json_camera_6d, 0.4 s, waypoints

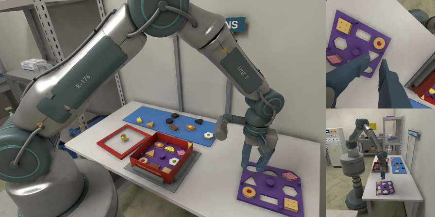R 282 191 674, 3 86 51, -95 -13 27, 28. Base. Camera 611, -11 -87 -48
{"arm": {"position": [0.282, 0.191, 0.674], "rotation": [-0.304, 0.488, -0.818, -0.952, -0.132, 0.275], "gripper": 0.028}, "base": [0.000, 0.000, 0.000]}

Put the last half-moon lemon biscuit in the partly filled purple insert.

{"arm": {"position": [0.216, 0.163, 0.741], "rotation": [-0.202, 0.497, -0.844, -0.979, -0.091, 0.181], "gripper": 0.028}, "base": [0.000, 0.000, 0.000]}
